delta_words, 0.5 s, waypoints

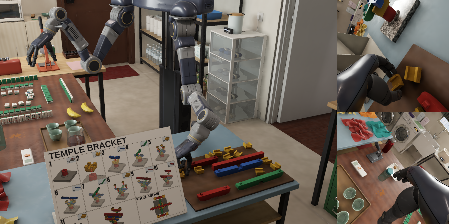R -587 519 1663, 0 100 0, -68 0 -73, 96, tips 15 -12 123, 21 106 124, 4 106 125, -13 107 122, -28 104 102. L 58 809 1173, 5 97 -25, 98 0 20, 39, tips 15 -20 125, 24 -73 125, 6 -74 125, -10 -41 65, -21 -39 60. Base. Camera 837, 1 42 91, 100 -1 0

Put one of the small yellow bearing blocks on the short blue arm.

R left 1 away 1 tipaway 0 L down 3 tipaway 0 close 6t500494500i500503500m500504500r500500500l500500500 B500500500
